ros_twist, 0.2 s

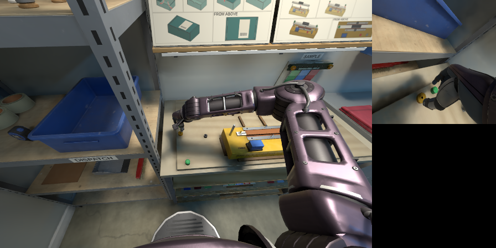R 516 2 83, 0 0 -100, 86 51 0, 23, tips 13 15 105, 13 65 105, 5 36 62, -8 33 55, -18 33 49. Base. Camera 130 -7 542, 66 -4 -75, -7 -100 0

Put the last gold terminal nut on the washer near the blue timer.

twist: {linear: {x: 0.003, y: -0.001, z: -0.003}, angular: {x: 0.00, y: 0.00, z: 0.00}}
gripper: {position: 0.023}
thumb: {thumb_x: 0.000, thumb_y: 0.000, thumb_z: 0.000}
index: {index_x: 0.000, index_y: 0.000, index_z: 0.000}
middle: {middle_x: 0.000, middle_y: 0.000, middle_z: 0.000}
ring: {ring_x: 0.000, ring_y: 0.000, ring_z: 0.000}
little: {little_x: 0.000, little_y: 0.000, little_z: 0.000}
cmd_vel: {linear: {x: 0.000, y: 0.000}, angular: {z: 0.00}}
